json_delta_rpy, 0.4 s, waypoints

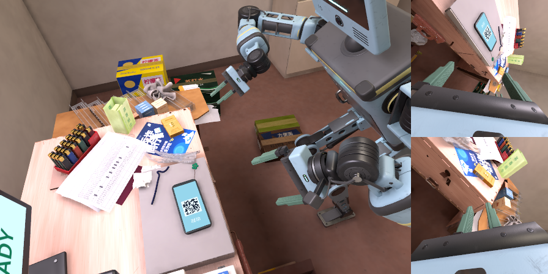R 596 -150 241, 85 12 -51, 49 -51 71, 28. L 588 325 344, 61 -42 -67, 32 -64 70, 110. Camera 785 655 914, -11 -67 -73, -97 24 -8

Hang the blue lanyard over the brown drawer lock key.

{"right": {"position": {"x": -0.4, "y": -0.4, "z": -0.2}}, "left": {"position": {"x": 50.1, "y": -138.1, "z": -1.8}, "rotation": {"roll": 24.7, "pitch": -2.7, "yaw": -8.0}}}
